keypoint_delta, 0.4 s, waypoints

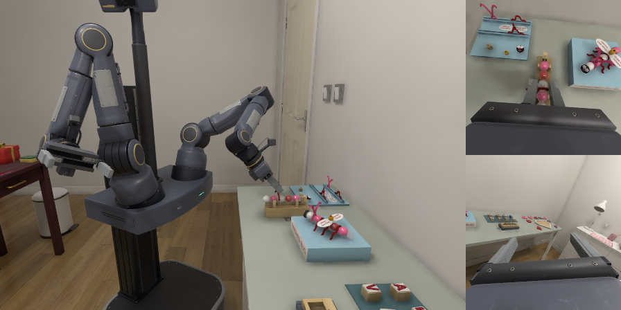R -339 165 522, 71 7 -70, -62 -42 -67, 110. L 162 334 817, 65 76 2, 3 0 -100, 23. Base. Camera 442, 0 25 97, 100 0 0

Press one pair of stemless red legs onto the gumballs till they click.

R500500500500500501500500501 L500502501499502523500501477 B500500500
